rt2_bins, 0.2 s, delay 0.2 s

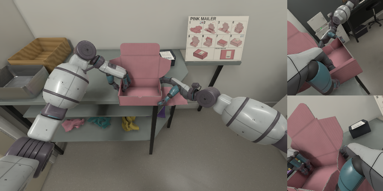R 739 -76 31, -2 89 -45, 100 4 3, 119, tips 21 -21 146, 30 143 143, 6 138 151. L 756 121 40, 2 -11 -99, -3 99 -11, 4, tips 21 -45 152, 29 -68 154, 7 -69 153. Base. Head 0 46. Camera 229 0 527, 70 0 -72, 0 -100 0

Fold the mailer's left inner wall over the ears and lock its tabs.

0 128 128 128 128 128 128 0 128 128 128 128 128 128 128 128 128 128 128 125 144 129 128 255 128 128 128 128 128 128 128 128 128 128 128 128 128 128
